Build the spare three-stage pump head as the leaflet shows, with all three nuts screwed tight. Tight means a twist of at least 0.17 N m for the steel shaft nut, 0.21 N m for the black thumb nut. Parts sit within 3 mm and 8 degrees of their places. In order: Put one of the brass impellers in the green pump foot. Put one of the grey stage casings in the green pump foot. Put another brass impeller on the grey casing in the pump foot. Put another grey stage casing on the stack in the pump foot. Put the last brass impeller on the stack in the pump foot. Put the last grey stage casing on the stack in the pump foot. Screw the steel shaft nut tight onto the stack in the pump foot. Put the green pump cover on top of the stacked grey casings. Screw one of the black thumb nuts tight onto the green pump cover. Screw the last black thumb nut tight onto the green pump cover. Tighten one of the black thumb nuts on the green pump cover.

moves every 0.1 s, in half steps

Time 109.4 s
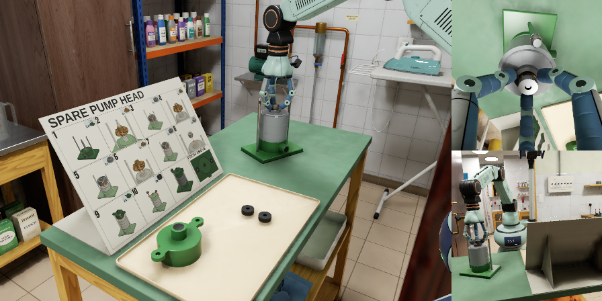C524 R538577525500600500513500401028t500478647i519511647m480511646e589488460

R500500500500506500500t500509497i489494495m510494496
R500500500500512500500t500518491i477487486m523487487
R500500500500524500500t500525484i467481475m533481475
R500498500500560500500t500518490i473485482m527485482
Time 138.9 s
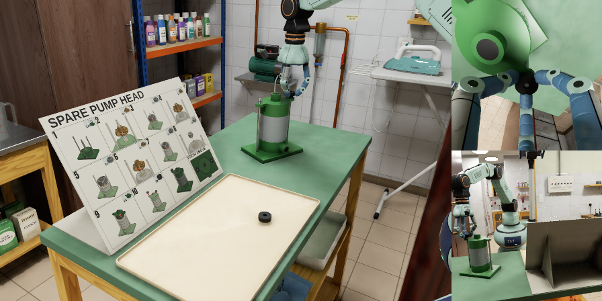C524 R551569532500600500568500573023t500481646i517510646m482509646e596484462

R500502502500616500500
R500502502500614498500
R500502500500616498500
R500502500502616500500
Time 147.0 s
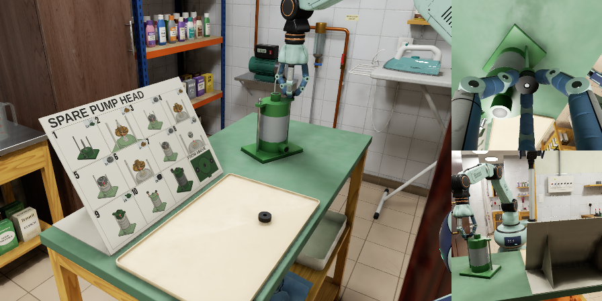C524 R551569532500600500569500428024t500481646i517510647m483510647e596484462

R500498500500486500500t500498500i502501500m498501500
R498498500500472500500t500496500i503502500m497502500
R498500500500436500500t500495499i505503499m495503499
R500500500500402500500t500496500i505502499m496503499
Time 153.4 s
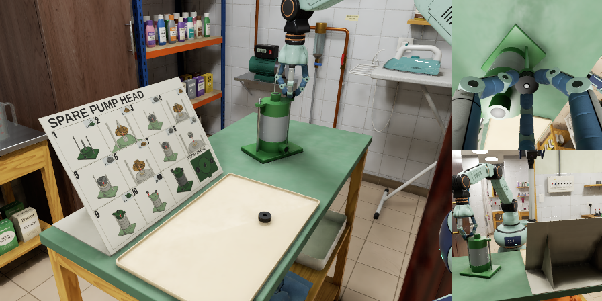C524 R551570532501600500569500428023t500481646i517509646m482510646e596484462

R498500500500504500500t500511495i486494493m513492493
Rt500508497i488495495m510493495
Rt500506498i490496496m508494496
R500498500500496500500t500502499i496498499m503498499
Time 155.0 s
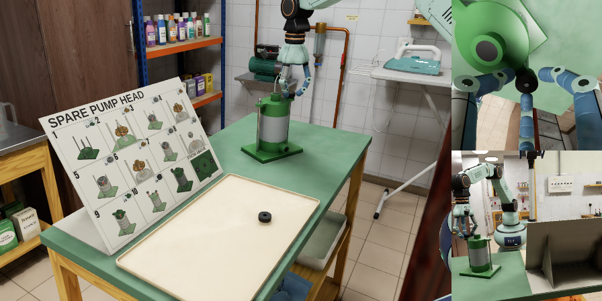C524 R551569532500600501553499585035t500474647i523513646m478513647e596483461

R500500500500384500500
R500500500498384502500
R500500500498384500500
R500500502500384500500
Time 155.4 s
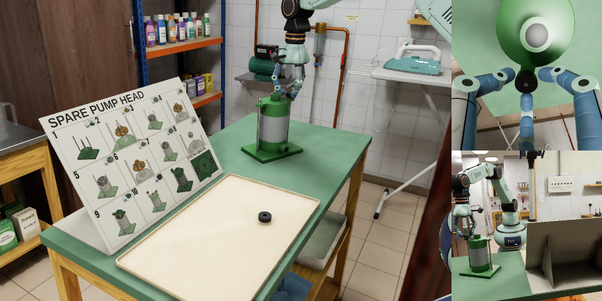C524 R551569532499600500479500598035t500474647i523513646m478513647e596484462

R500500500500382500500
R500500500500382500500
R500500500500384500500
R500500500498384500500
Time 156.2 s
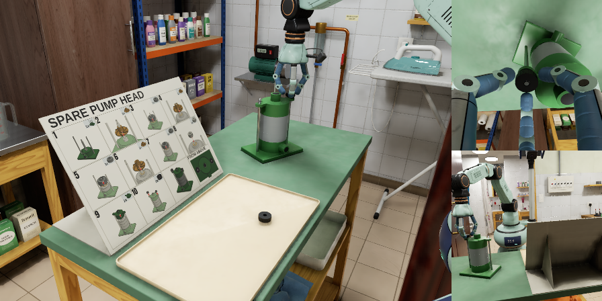C524 R551569532500600499409499459035t500474647i523513646m478513647e596484462

R500500500500384500500
R500500500500384500500
R500500500500384502500
R500500500500386502500
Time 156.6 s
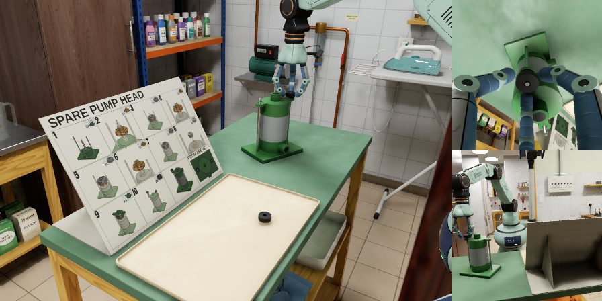C524 R551569532501600499475500403035t500474647i523513646m478513647e596484462

R500500500500394500500
R500500500500432500500
hold
R500500500
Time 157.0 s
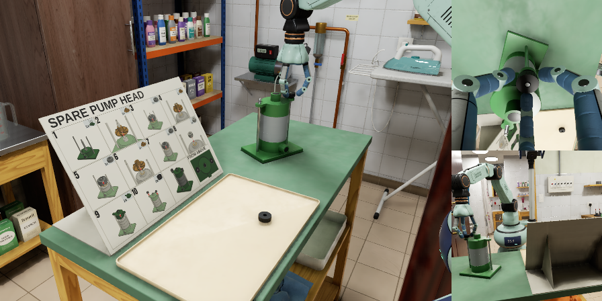C524 R551569532501600500537499407035t500474647i523513646m478513647e596484462

R500500500500500500500
hold
Rt500506500i495498500m504498500
R500502500500502500500t500510500i491495500
R500504498500506500500t500505500i494497500m504498500
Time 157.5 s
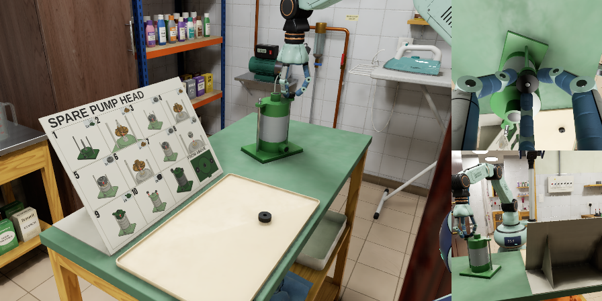C524 R551569532501600500537499407031t500477647i521512647m479512647e596484462

R500504498500512500500t500500499i500500499m505497500
R500504498500524500500t500504498i496498498m504498498
R500502500500562500500t500510496i489494495m509495495
R500500500500598500500t500512496i486493494m510494494
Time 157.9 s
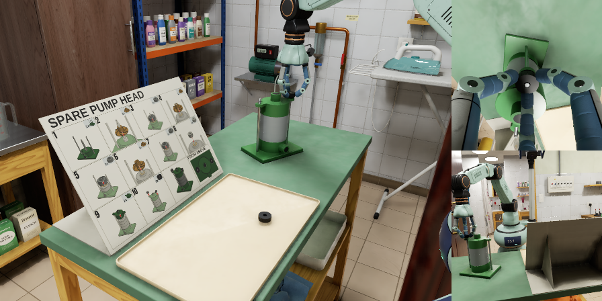C524 R551570532500600500512500401025t500480646i519510646m483511646e596484462

R500500500500614500500i486493494m510493495
R500500500500616498500t500512495i485492493m511491494
R500500500500616498500t500513494i483491492m513490493
R498500500500616500500t500514494i483490491m514490492
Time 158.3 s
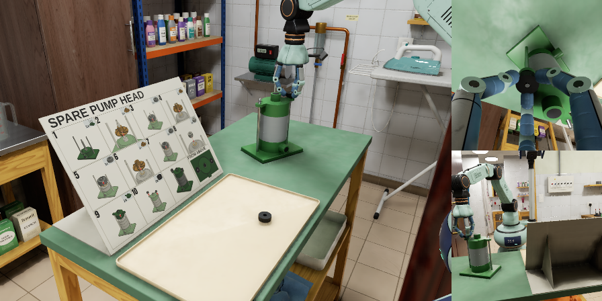C524 R551570532501600500432500427024t500481646i518510646m483510646e596484462

R498500500500618500500
R498500500500618500500i483491491
R498500500500620500500
R498500500500616500500
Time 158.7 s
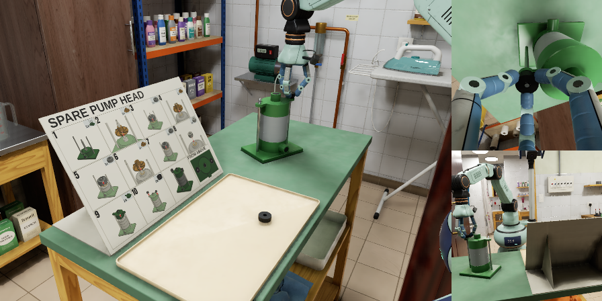C524 R551570532500600500400500509023t500481647i518509646m483510646e596484462

R498500500500614500500
R498500500500616500500
R498500500500618500500
R498500500500618500500
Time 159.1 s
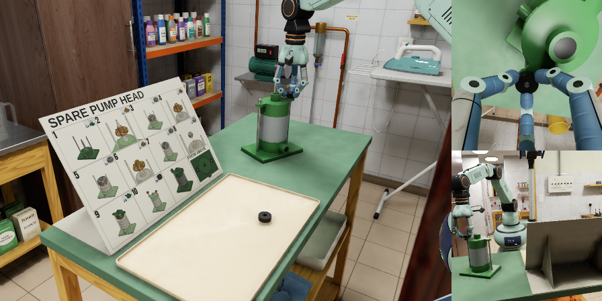C524 R551570532499600500444500583023t500481647i517510646m483510646e596484462

R498500500500616500500
R498500502500616498500
R498500502500616498500
R500500500502618500500
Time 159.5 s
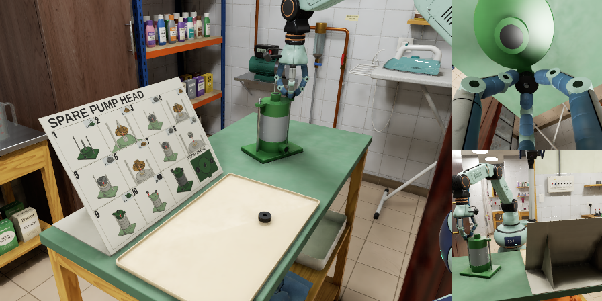C524 R551570532500600500518500598023t500481647i517510646m482510646e596484462

R500500500502618500500
R500500502500616500500i485490492m514490493
R500500502500618498500
R500500500500618498500
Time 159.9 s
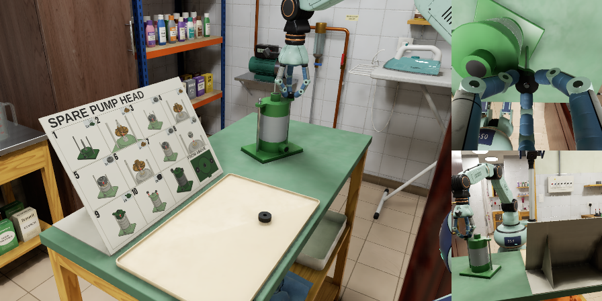C524 R551570532500600500593500538023t500481647i517510646m482510646e596484462

R500502500500618500500
R500500500500616500500
R500500500500618498500
R500502500500608498500
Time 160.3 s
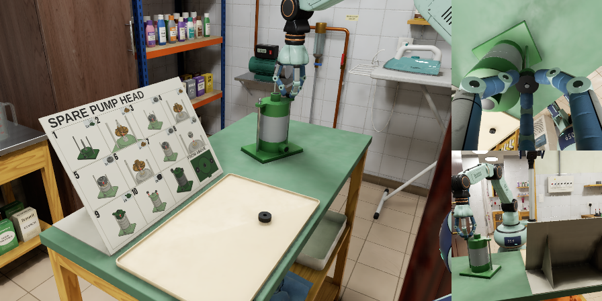C524 R551570532500600500587500450023t500481647i517510646m483510646e596484462

R500500500500566498500
R500500500500522500500
Rt500512495i487491494m511491494
Rt500510496i489492495m509492495
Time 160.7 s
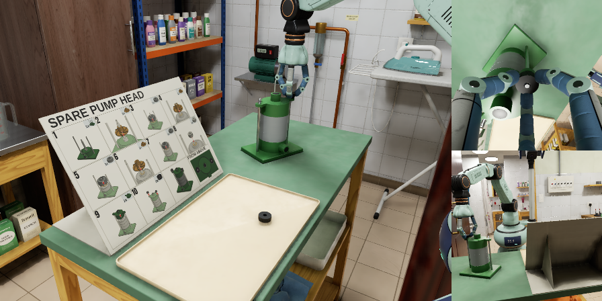C524 R551570532500600500569500427024t500481647i518510647m483510646e596484462

Rt500508497i492494497m506494497
R500500500500498500500t500503499i497498499m502498499
R500498500500494500500t500499500i500501500m499501500
R500496500500486500500t500497500i502501500m497502500
R500496500500472500500t500495499i504502499m496502499
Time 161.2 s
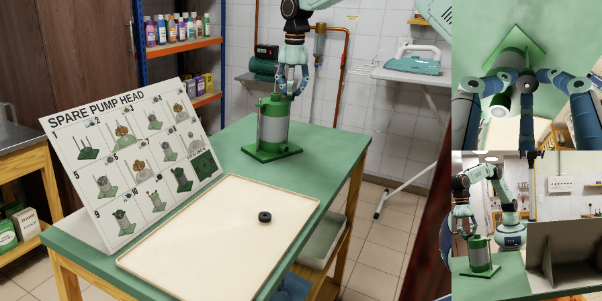C524 R551570532500600500572500431028t500479647i519511647m481511647e596484462

R500498500500442500500t500494499i505502499m496502500
R500500500500412500500t500496500i503502500m498501500
R500500500500398500500i501501500
R500500500500396500500
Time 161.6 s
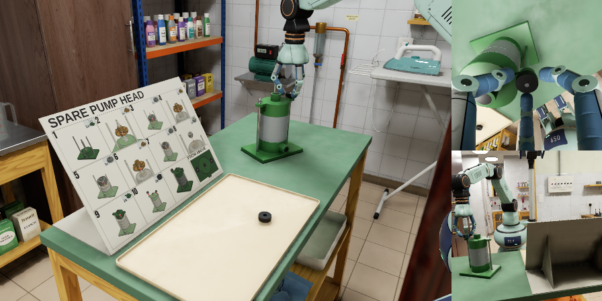C524 R551569532500600500599500484036t500473647i523513647m478513646e596484462

R500500500500396500500
R500500500500396502500
R500500500500396502500
R500500500500394500500
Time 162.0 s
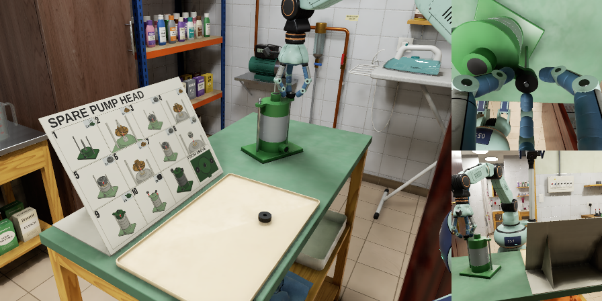C524 R551569532500600501587500550036t500473647i523513646m478513646e596483461

R500500500500394500500
R500500500500398500500
R500500500500398500500
R500500500498394500500
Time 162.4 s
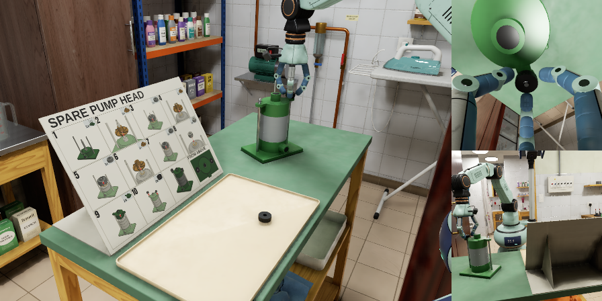C524 R551569532500600501514499599036t500473647i523513646m478513646e596483461

R500500500498396500500
R500500502500396500500
R500500500500398500500
R500500500500404500500
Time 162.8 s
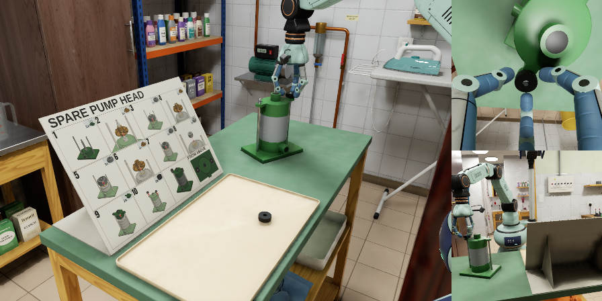C524 R551569532500600500439500579036t500473647i523513646m478513646e596484462

R500500500500442500500
R500500500500478500500
hold
hold
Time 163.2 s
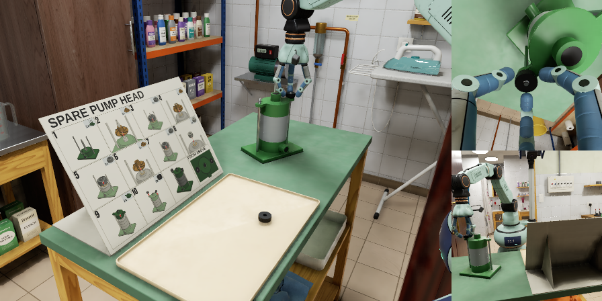C524 R551569532500600500420500560036t500473647i523513646m478513646e596484462

R500502500500504500500t500506500i495497500m505498500
R500506500500506500500t500503500i499499500m501500500
R500506500500512500500t500506498i493496498m507496498
R500502500500526500500t500505500i496498500m504498500
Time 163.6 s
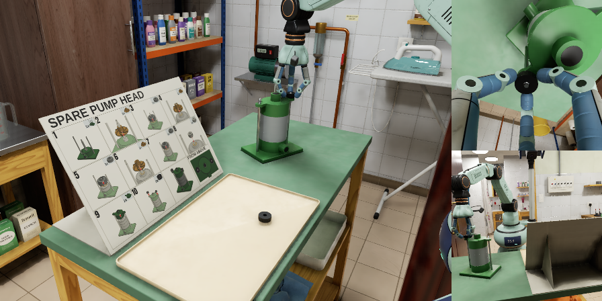C524 R551570532500600500422500563030t500477647i520512646m480512646e596484462

R500500500500562500500t500500501
R500500500500596500500t500502499i498499499m501499499
R500500500500610500500t500507496i492496495m507494495
R500500500500614500500t500512494i486493492m513490492
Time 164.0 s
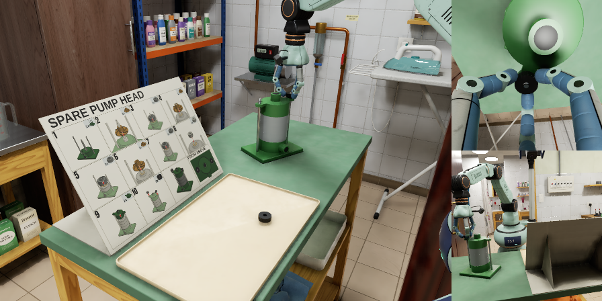C524 R551570532500600500476500597026t500479646i518510646m483512646e596484462

R500500500500616500500t500512494i485493492m514490492
R500498500500616500500t500511495i486493493m513490493
R500498500500614500500
R500498500500616498500
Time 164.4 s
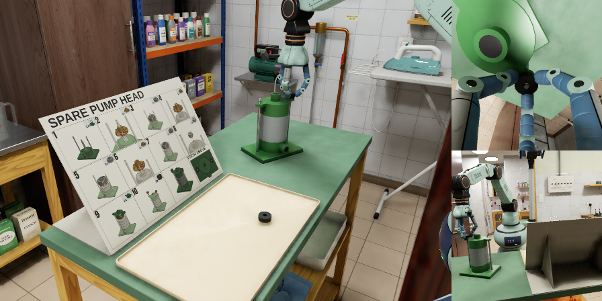C524 R551570532500600500551500586024t500480646i517510645m483511645e596484462

R500498500500614498500
R500498500502614500500
R500498500502616500500
R498500500500612500500
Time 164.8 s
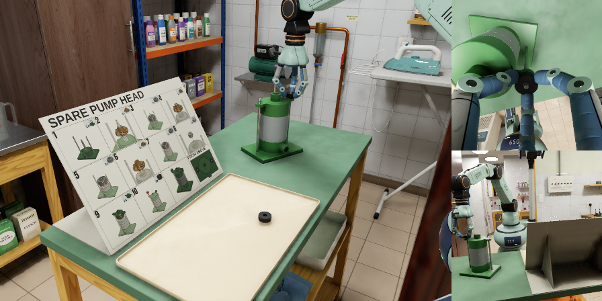C524 R551570532500600501600500505024t500480646i517510645m483511645e596484462

R498500500500596500500
R498498500500574498500
R498500500500554498500
R498500500500536500500
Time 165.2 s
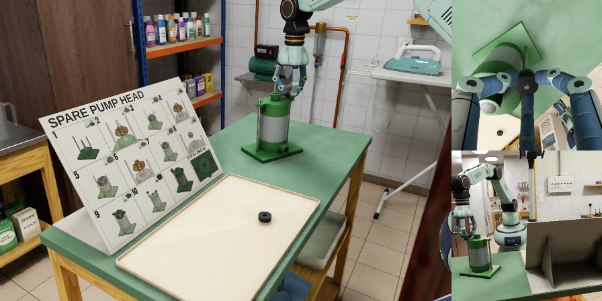C524 R551570532501600500588499452024t500480645i517510645m483511645e596484462

R500498500500520500500m513489493
hold
hold
R498496500t500508497i490495496m510491495
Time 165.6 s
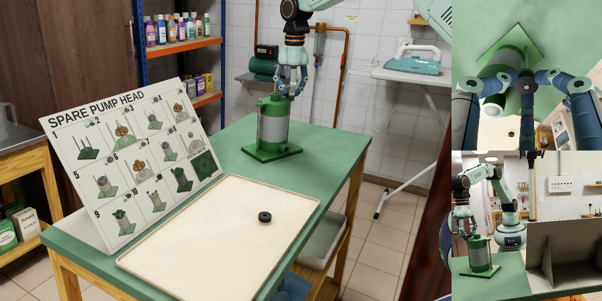C524 R551570532501600500581499442024t500480645i517510645m483511645e596484462

R498488500t500503499i496498499m503497499
R498464498t500499500i501500500m499501500
R496442492502496502500t500497500i502501500m497501500
R490448461502484502500t500495500i504502500m496502500
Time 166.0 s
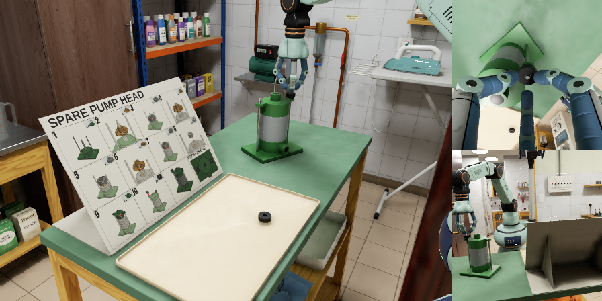C524 R551565532500600500581500442023t500480645i517510645m483511646e596482460

R482462429504466502500t500495501i505503501m496502501
R475484406514440507500m497501501
R474502396523418513500t500498501
R478512401529410514500
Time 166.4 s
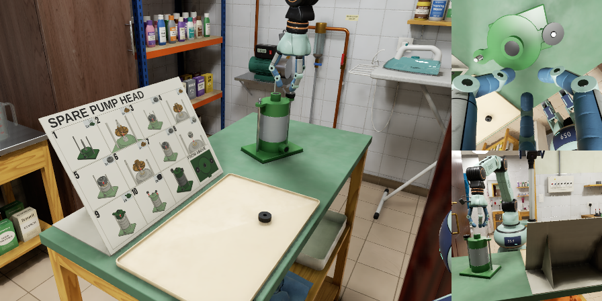C524 R545559513493599510598509482034t500475646i522513646m478513647e601467444

R481516409531408512500i501501500m499501500
R483520417534408506500
R482522423534408502500
R482522427532408498500
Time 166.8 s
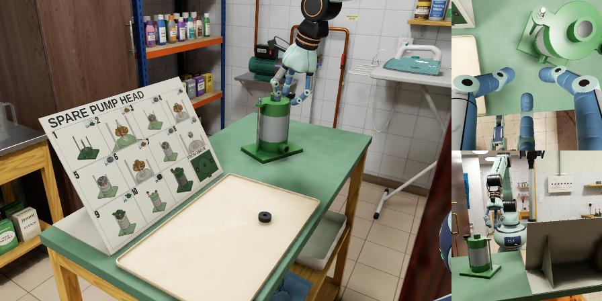C524 R541564495476594524585509552036t500474647i523513646m478513647e608458429

R482522429531408492500
R482522429529408486500
R482524431527408484500
R482524433525408481500
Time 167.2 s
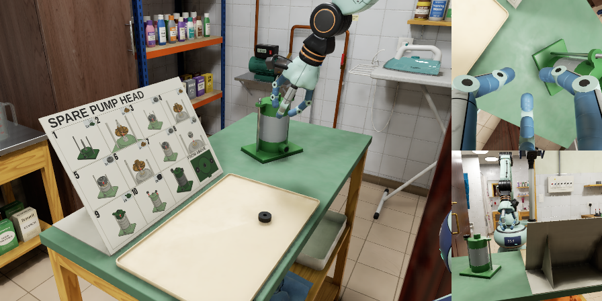C524 R536568479467591525531486594036t500474647i523513646m477514647e610456423

R482526433527408480500
R480526433527408482500
R480526433525408481500
R482528433523408477500
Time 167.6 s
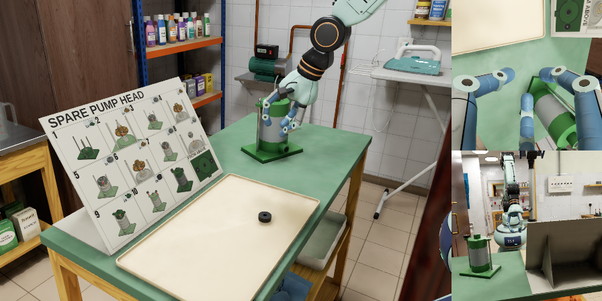C524 R532574464465591520460466585036t500474647i523513646m477514647e608456421

R480530431520408473500
R478532431512410471500
R478534431508408466500
R478538429506408466500
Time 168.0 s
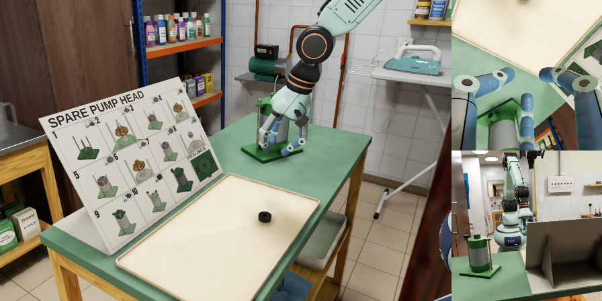C524 R528581449476597510409474534036t500474647i523513646m477514647e600460421

R476542425502408466500
R475552418498410468500
R475560418496414472500
R481558439497438482500
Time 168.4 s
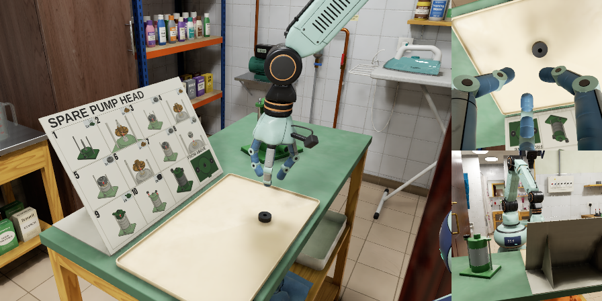C524 R523593431497600501406498467036t500474647i523513646m477514647e584469420

R488548461498466494500
R495528480498486500500
hold
hold
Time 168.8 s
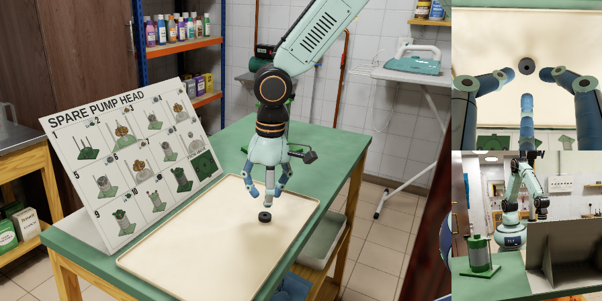C524 R521600426500600500412500452036t500474647i523513646m477514647e579473418

hold
hold
R500524500t500497500i502501500m497501500
R500546502
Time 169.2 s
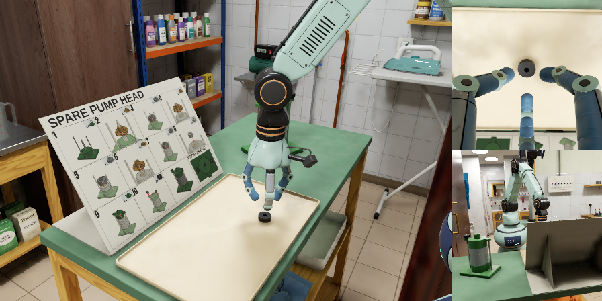C524 R522603426500600500412500452039t500473647i523514646m476514647e578474419

R498550502i502501500m498501500
R498542500
R498530500
R500522500
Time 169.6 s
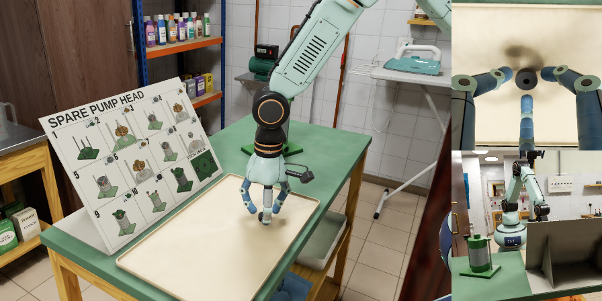C524 R521611426500600500412500453042t500471647i525515646m475515647e572479420

hold
R502504500
hold
hold
Rt500506500i495497500m505497500
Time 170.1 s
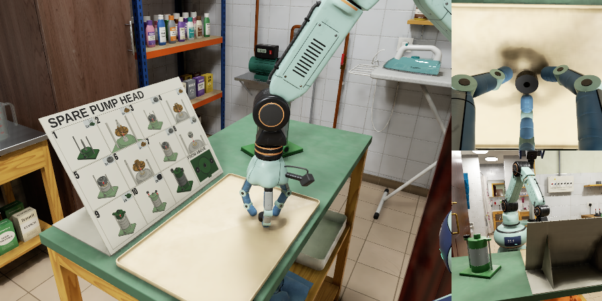C524 R521612426500600500412500453041t500471647i525515646m475515647e572480420

Rt500512500i490494500m511494500
Rt500512500i490494500m511494500
Rt500502499i497498499m503498499
Rt500504497i494496496m506496496
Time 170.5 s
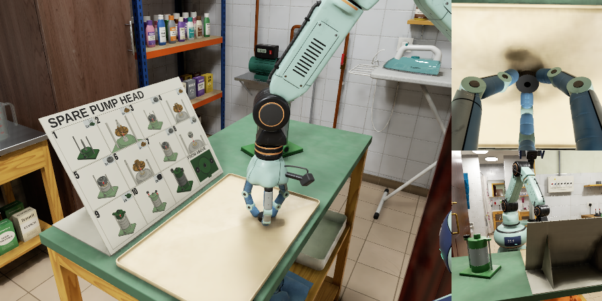C524 R521612426500600500412500453027t500479647i519511647m481511647e572480420

Rt500507496i490494494m510494494
Rt500508496
hold
hold
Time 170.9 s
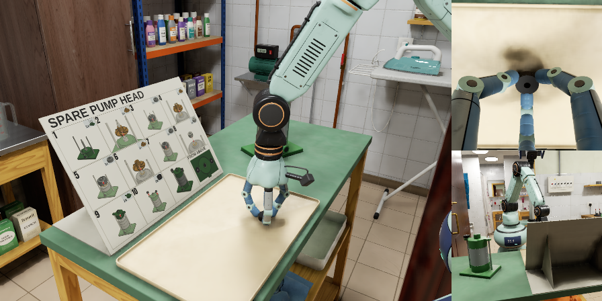C524 R521612426500600500412500453025t500480646i518510646m482511646e572480420

R500496500
R500490500
R500470502
R499448510502498500500
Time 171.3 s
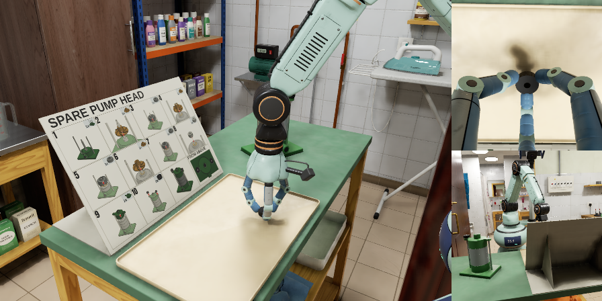C524 R521608426500600500412500452025t500480646i518510646m482511646e573478419

R500430534502488500500
R503422558500478500500
R504428576498466500500
R503436584500456500500
